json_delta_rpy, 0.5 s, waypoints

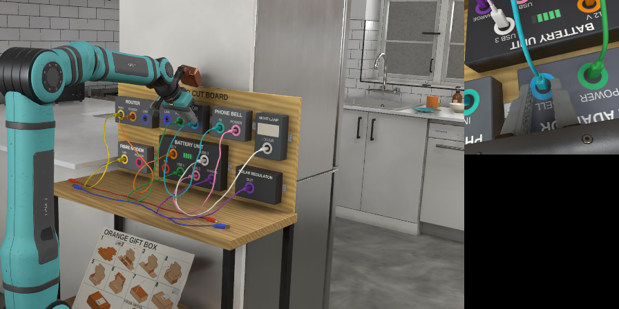R 731 246 255, 70 11 -71, -15 99 0, 23. Camera -525 -1260 545, 68 70 -20, 72 -69 4

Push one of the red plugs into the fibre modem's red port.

{"arm": {"position": {"x": -84.3, "y": 22.8, "z": 24.8}, "rotation": {"roll": -0.1, "pitch": -0.1, "yaw": 11.0}}}
